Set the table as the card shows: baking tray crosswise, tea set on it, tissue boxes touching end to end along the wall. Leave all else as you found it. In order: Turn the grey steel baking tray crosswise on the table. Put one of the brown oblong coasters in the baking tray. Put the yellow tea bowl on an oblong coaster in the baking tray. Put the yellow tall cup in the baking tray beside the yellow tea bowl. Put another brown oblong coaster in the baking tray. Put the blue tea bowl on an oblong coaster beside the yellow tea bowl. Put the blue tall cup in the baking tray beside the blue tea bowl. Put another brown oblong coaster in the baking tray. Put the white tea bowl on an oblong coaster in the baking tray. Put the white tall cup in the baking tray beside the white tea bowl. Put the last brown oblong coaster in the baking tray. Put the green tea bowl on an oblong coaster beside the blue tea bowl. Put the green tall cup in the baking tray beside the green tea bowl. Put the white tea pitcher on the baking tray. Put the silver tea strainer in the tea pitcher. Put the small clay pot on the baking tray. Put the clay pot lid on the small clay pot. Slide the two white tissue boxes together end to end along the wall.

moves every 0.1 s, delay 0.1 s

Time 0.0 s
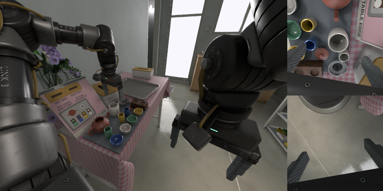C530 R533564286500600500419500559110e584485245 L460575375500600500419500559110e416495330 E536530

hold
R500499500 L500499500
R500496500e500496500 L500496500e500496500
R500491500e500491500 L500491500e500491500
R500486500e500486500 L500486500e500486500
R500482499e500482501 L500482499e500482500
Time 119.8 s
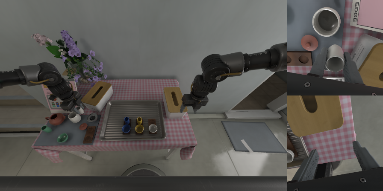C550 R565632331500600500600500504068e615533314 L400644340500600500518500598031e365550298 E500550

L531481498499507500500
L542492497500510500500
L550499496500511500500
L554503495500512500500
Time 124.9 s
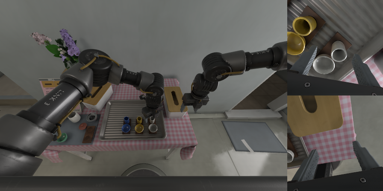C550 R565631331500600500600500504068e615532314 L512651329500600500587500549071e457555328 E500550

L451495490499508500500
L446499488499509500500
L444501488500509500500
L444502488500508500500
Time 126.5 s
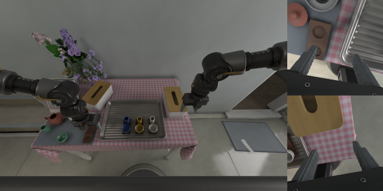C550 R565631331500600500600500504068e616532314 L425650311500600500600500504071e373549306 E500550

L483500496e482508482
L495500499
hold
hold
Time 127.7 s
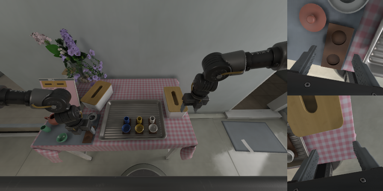C550 R565631331500600500600500504068e616532314 L416660309500600500600500503071e366558299 E500550

L501510500
L500505500
hold
hold
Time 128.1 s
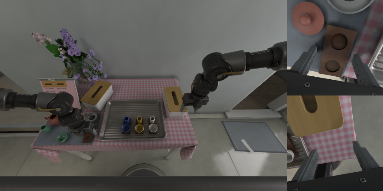C550 R565631331500600500600500504068e616532314 L416665309500600500600500503071e366562299 E500550

hold
L501500500500500500460
L501500500500500500460
L500500500500500500460
L500500500500500500460
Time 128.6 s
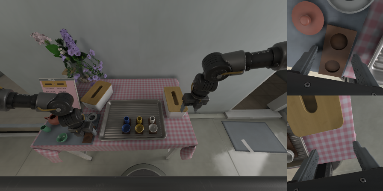C550 R565631331500600500600500504068e616532314 L416665309500600500600500503061e366562299 E500550

L500500500500500500460
L500499500500500500490
L500499500500500500490
L500500500500500500490
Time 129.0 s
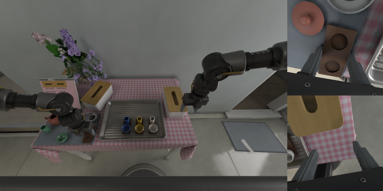C550 R565631331500600500600500504068e616532314 L416665309500600500600500503050e366562299 E500550

hold
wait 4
L501492500
L502485500
L507478503e502485505
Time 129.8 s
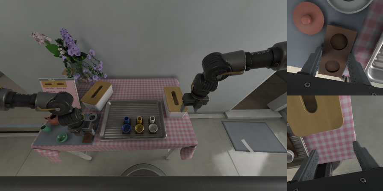C550 R565631331500600500600500504068e616532314 L416663309500600500600500503049e366561299 E500550

L514476506e509483512
L526482510e520487523
L536491513500501500500e531494530
L544499516e541499535
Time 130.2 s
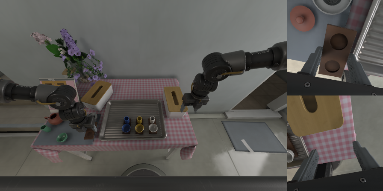C550 R565631331500600500600500504068e616532314 L424655312500600500600500503049e370556304 E500550

L547503518
L549505517
L547504516
L537503514
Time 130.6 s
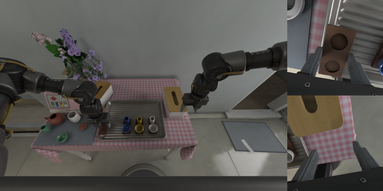C550 R565631331500600500600500504068e616532314 L443657319500600500600500502049e388557317 E500550

L526502510
L514501505
hold
hold
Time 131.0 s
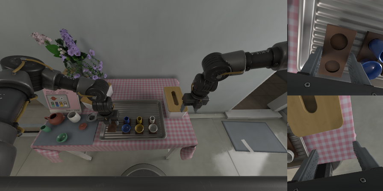C550 R565631331500600500600500504068e615532314 L452658322500600500600500502049e399559323 E500550

hold
L499500500500501500500
hold
hold
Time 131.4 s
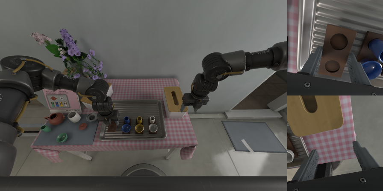C550 R565631331500600500600500504068e616532314 L452658322500600500600500501049e399559323 E500550

hold
L500506499
L500513499
L500517500
L500517500
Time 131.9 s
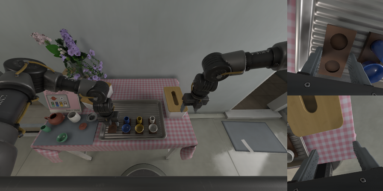C550 R565631331500600500600500504068e616532314 L452661322500600500600500501049e400561323 E500550

L500514500
L500509499
L500504500
hold
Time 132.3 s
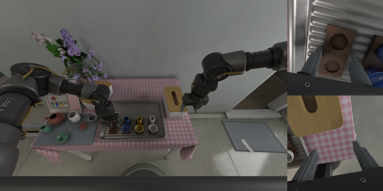C550 R565631331500600500600500504068e616532314 L452666322500600500600500501049e400565322 E500550

hold
hold
L500500500500500500525
hold
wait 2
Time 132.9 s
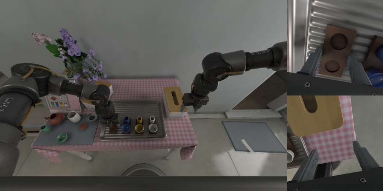C550 R565631331500600500600500504068e616532314 L452666322500600500600500501058e400565322 E500550

hold
hold
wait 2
L499491499e498490501
L497483499e497483501
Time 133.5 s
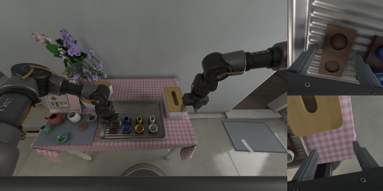C550 R565631331500600500600500504068e616532314 L452666322500600500600500501074e400565322 E500550

L491475497
L482474494
L469478491
L458486489
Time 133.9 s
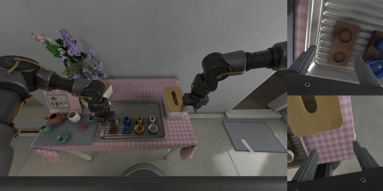C550 R565631331500600500600500504068e615532314 L447656321500600500600500501074e396558321 E500550

L451492486
L449495485
L449495485500501500500
L449495486e455492459
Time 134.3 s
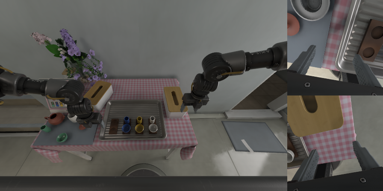C550 R565631331500600500600500504068e616532314 L427653315500600500600500501074e377554310 E500550

L449495486
L449495485
L449495485
L448495485
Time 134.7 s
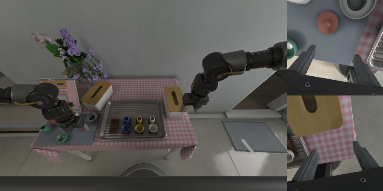C550 R565631331500600500600500504068e616532314 L406651309500600500600500500074e359552292 E500550

L448495485
L451495486
L460496489
L471497492
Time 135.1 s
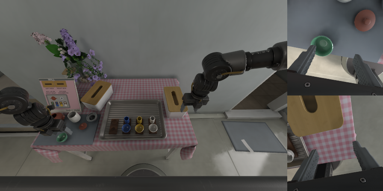C550 R565631331500600500600500504068e616532314 L386649304501600500600499501074e347552269 E500550

L485498496
hold
L500500500
hold
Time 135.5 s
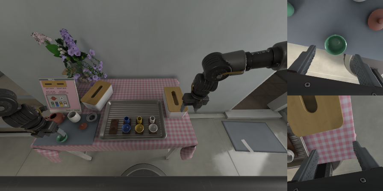C550 R565631331500600500600500504068e616532314 L380648302500600500600500500074e344552261 E500550

hold
L500506500
L500513500
L500521500
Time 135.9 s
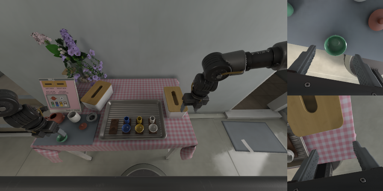C550 R565631331500600500600500504068e616532314 L380650302500600500600500500074e345553262 E500550

L500525500
L500525499
L500521499
L500515500
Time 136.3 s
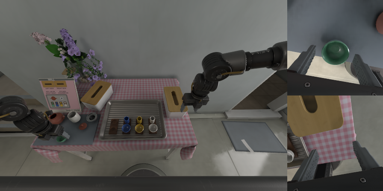C550 R565631331500600500600500504068e616532314 L380659302500600500600500501074e346555265 E500550

L500510500
L500505500
hold
hold
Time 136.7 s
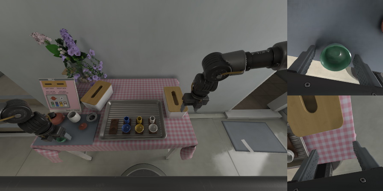C550 R565631331500600500600500504068e616532314 L380663302500600500600500500074e346557266 E500550

L500500500500501500460
L500500500500501500460
L500500500500500500460
L500499500500500500460
L500499500500500500460
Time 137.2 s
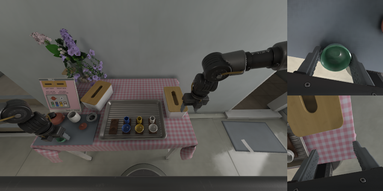C550 R565631331500600500600500504068e616532314 L380663302500600500600500500054e346557266 E500550

L500500500500500500490
L500500500500500500490
L500500500500500500490
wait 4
L501492500
L503484500
